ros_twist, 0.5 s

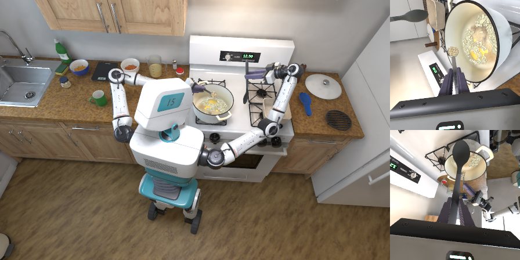R 547 -297 1336, 25 79 -56, -95 30 0, 23. L 550 -39 1141, 67 -53 -52, -35 39 -85, 13. Base. Camera -464 -267 2216, 54 14 -83, 29 -96 2

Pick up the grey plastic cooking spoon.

right_twist: {linear: {x: 0.000, y: 0.000, z: 0.000}, angular: {x: 0.00, y: 0.00, z: 0.00}}
right_gripper: {position: 0.001}
left_twist: {linear: {x: 0.006, y: -0.050, z: 0.021}, angular: {x: 0.46, y: -0.76, z: -0.59}}
left_gripper: {position: 0.000}
cmd_vel: {linear: {x: 0.000, y: 0.000}, angular: {z: 0.000}}
